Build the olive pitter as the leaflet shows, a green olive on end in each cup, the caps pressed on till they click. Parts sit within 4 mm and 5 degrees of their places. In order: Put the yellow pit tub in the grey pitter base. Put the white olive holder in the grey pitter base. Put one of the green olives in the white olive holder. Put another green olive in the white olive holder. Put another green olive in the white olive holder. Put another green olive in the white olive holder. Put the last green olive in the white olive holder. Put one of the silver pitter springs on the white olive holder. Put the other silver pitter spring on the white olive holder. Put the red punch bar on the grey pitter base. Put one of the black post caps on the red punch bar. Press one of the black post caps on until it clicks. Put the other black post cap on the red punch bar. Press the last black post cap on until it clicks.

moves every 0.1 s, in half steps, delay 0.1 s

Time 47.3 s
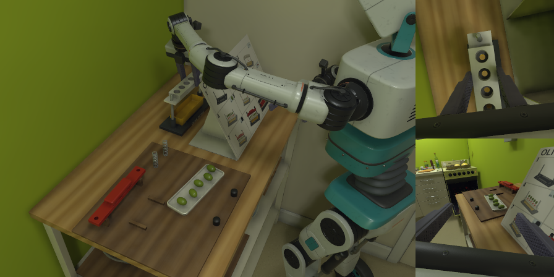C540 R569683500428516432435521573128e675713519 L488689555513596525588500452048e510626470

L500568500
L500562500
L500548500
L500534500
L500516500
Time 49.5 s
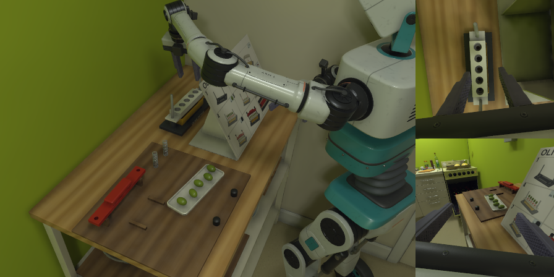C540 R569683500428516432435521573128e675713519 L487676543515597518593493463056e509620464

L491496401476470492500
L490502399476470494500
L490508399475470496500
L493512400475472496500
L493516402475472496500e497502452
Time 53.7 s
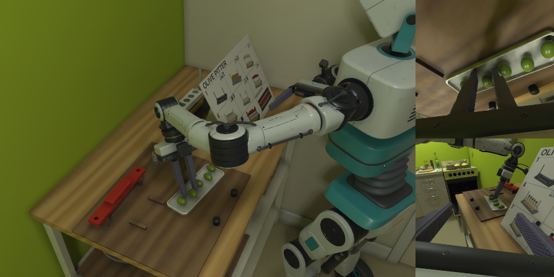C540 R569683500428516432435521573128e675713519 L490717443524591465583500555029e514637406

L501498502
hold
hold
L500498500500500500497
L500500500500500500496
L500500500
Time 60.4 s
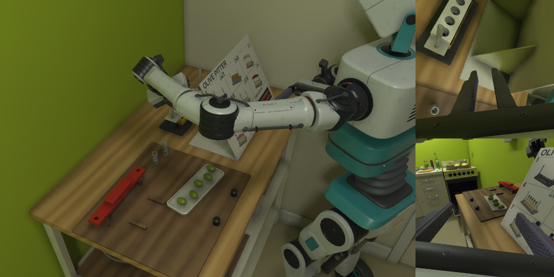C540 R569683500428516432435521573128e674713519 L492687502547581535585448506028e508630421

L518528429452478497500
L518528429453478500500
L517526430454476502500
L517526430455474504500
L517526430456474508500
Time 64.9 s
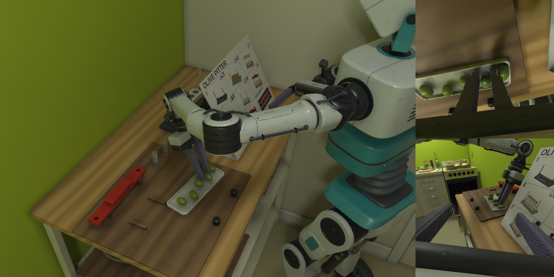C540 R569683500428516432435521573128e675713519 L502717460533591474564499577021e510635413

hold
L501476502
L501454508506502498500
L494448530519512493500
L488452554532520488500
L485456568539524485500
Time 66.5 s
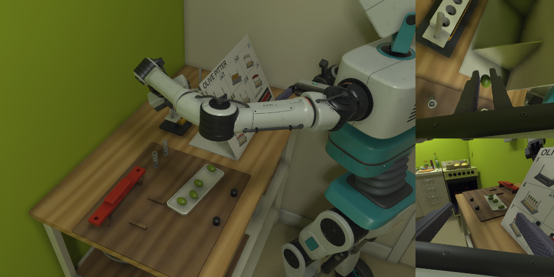C540 R569683500428516432435521573128e675713519 L491687504547581536586449503021e508631421

L480460572549518512500
L480460572551516515500
L480460572549514518500
L480460572549514518500
L480470572548512520500
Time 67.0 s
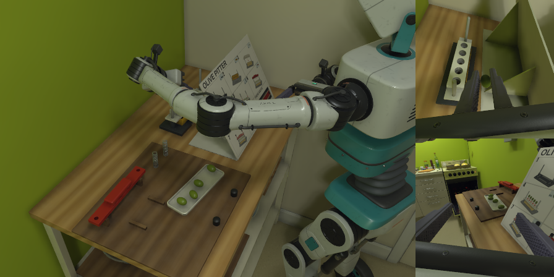C540 R569683500428516432435521573128e674713519 L487677522547565560588464470021e506632427

L480504567544510522500e496520525
L482540556539506520500e495528527
L486568537526502514500
L492578520514502508500
L498566507507500502500
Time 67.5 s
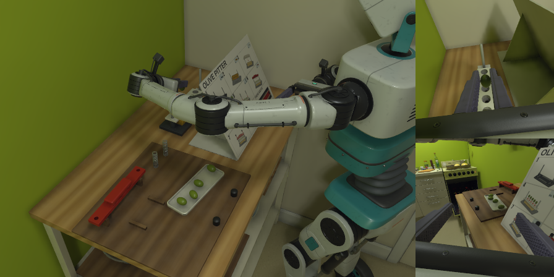C540 R569683500428516432435521573128e675713519 L481679539544545578588496453021e505639435

L501548502
L500526500
hold
hold
hold
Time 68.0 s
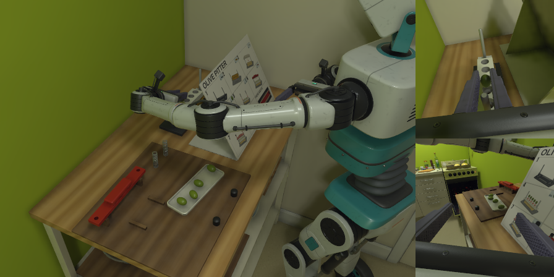C540 R569683500428516432435521573128e675713519 L481692541543542580588500453021e505644438

hold
L500514500501502502500
L500526500
L500528500501500502500
L500524500
L500524500
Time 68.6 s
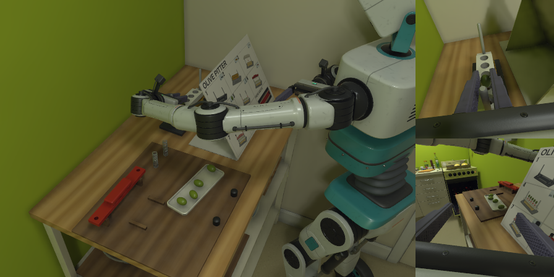C540 R569683500428516432435521573128e675713519 L481696541543542580588501452021e505646439

L500522500
L500516500
hold
hold
hold
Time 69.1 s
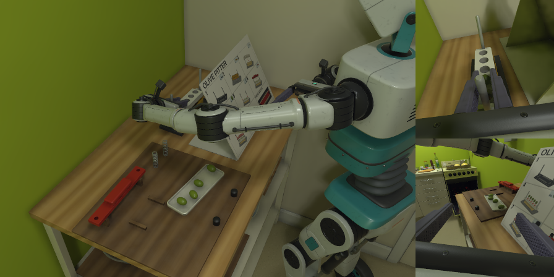C540 R569683500428516432435521573128e675713519 L481700541543542580588502452021e506648440

L499502498498500501508
hold
hold
hold
L500488500
L500468500
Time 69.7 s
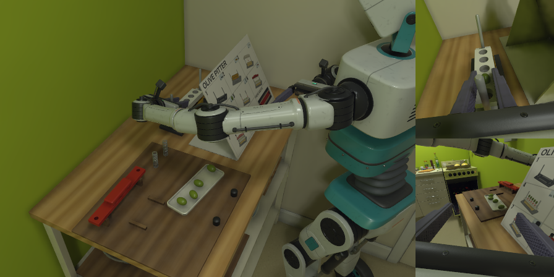C540 R569683500428516432435521573128e675713519 L481701541543542580588501452029e505648440

L501450502493498503500
L502444506479496506500
Re501500502 L502456506464490511500e497436493
L502478506452486516500e500432504
L500498504447482518500e501436525
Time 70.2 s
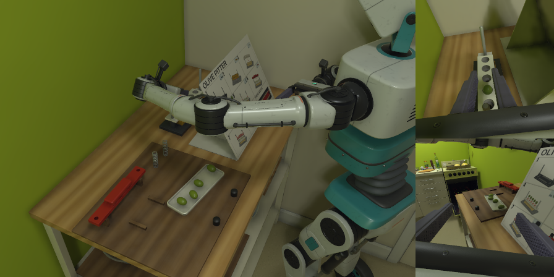C540 R569683500428516432435521573128e675713519 L481690542537556574590499456029e505638437

L500510504446482520500
L499514503452482520500
L498514501458482518500
L498518501467486514500
L498520501478492510500
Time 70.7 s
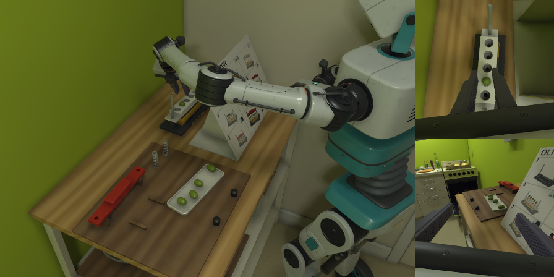C540 R569683500428516432435521573128e674713519 L481691543514589543596498472029e506623447

L498518501489494504500
L500508500496498501500
hold
L502500499500500500500
L500500500
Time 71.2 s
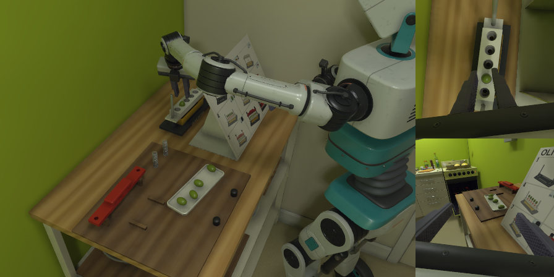C540 R569683500428516432435521573128e674713519 L481695543508594534597500477029e507621453

hold
L500508500
L501522502
L501532502
L501532502
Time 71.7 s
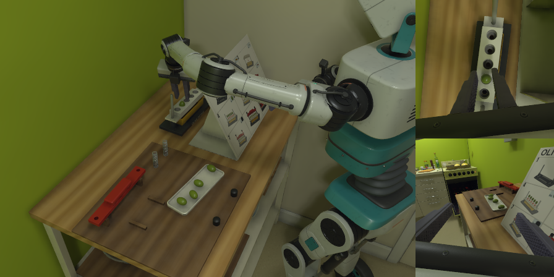C540 R569683500428516432435521573128e675713519 L481698543508594534597500477029e507622453

L500522500
L500510500
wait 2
L500500500500500500497
L500500500500500500496
hold
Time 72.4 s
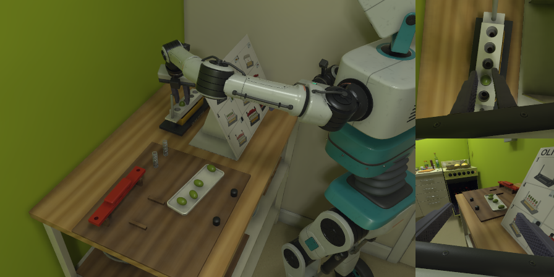C540 R569683500428516432435521573128e675713519 L481702543508594534597500477029e507624453

hold
L500500500500500500497
hold
L500500500500500500497
hold
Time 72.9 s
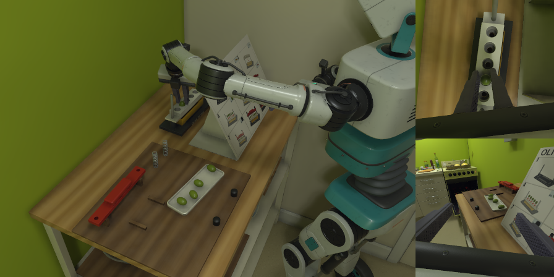C540 R569683500428516432435521573128e675713519 L481702543508594534597500477021e507624453

hold
hold
L500484500
L500460500
L511450519500502500500
L530458553500506500500
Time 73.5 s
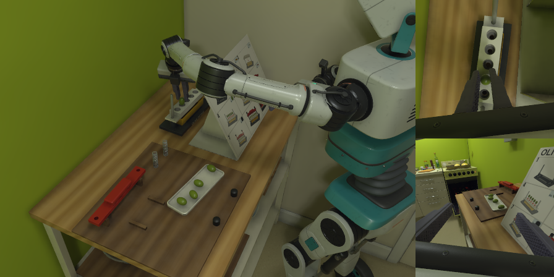C540 R569683500428516432435521573128e675713519 L481696543508594534597500477020e507622453

L542476578500506500500
L545496581498506501500
L538506569
L528508552e517500547
L516506532502500499500e512496527
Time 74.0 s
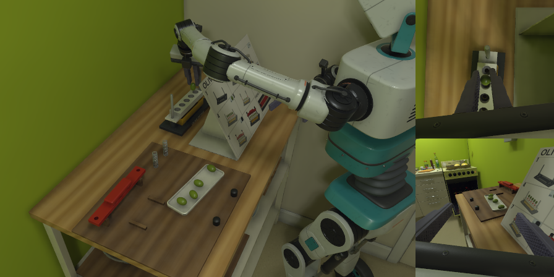C540 R569683500428516432435521573128e675713519 L492693562509594532596500472020e511621469

L507504514e504502511
Le500502500
hold
hold
hold
L499512498501504502500
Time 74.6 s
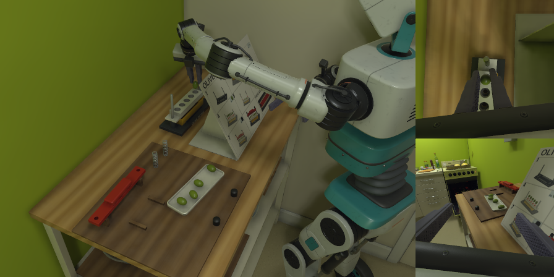C540 R569683500428516432435521573128e675713519 L493693565510594533596500472020e513620473

L499526498501506504500
L500530500501504502500
L500526500500502500500
L500524500
L500520500
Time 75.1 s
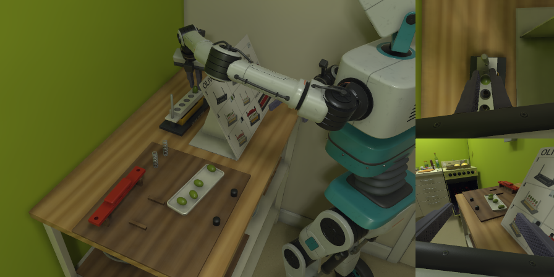C540 R569683500428516432435521573128e675713519 L493699565509594533595501469020e512623473

L500512500
hold
hold
L499502498500500500508
hold
hold
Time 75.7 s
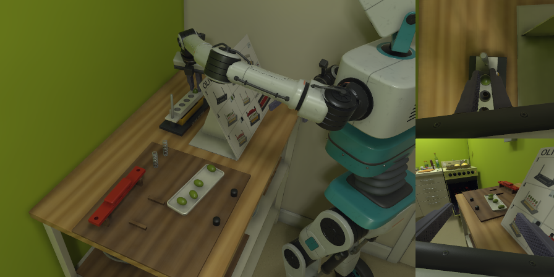C540 R569683500428516432435521573128e675713519 L493702565509594534595502469020e512624473

L500502500
L500488500
L499464498
L494448483496496500500
L486442456490492497500
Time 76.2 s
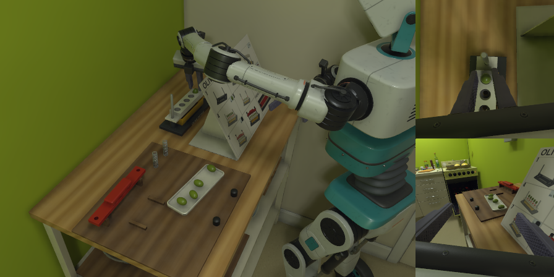C540 R569683500428516432435521573128e675713519 L493699565509594533595502469028e512623472

L479446431487488494500
L474454414485486493500
L474460407483484494500
L476464407483482494500
L479468403483482494500e498476448
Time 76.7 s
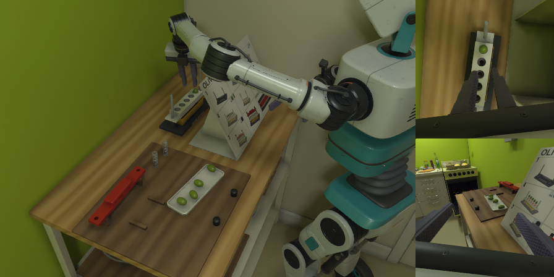C540 R569683500428516432435521573128e675713519 L487685546510597523598494481028e510615461

L482470400481482494500e496486448
L486472399482482496500e494498443
L488476398482482496500
L489480397482480496500
L493486396482480496500
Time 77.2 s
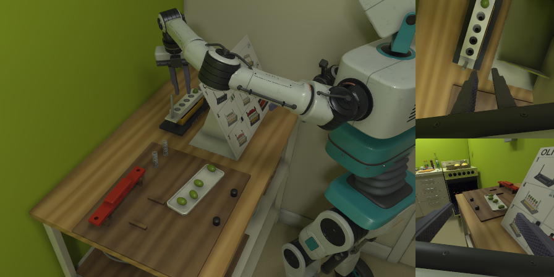C540 R569683500428516432435521573128e675713519 L482677518512599509599488500028e509612445

L497496394481480494500
L500502396482480496500
L502512397480480497500
L507520397480478499500
L510532400482478498500
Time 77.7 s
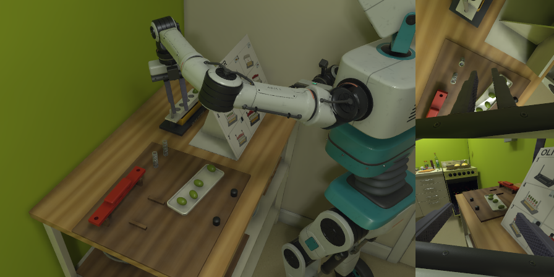C540 R569683500428516432435521573128e675713519 L482676489514599495597487522028e509616427

L511544404482480498500
L513552410483480500500
L517554413483480500500
L519556414483480500500
L520556416483480500500
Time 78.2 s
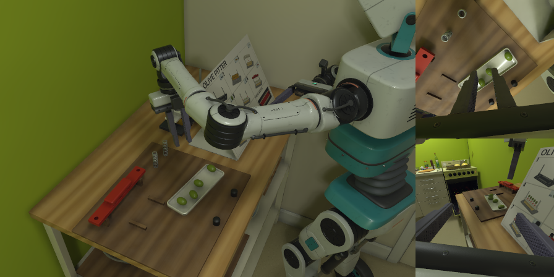C540 R569683500428516432435521573128e675713519 L485688463517597483590492543028e512629410

L521554424485482501500
Re500498500 L521550437488484502500e524532461
L517544453490488502500
L510538469494492500500
L505526485497496499500
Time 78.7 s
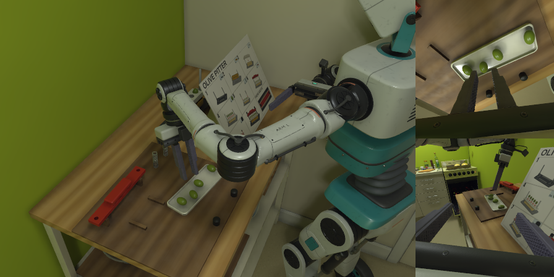C540 R569683500428516432435521573128e675713519 L491702443519594474582499557028e518640398

hold
hold
hold
L499514503500502500500
L498530505501504502500
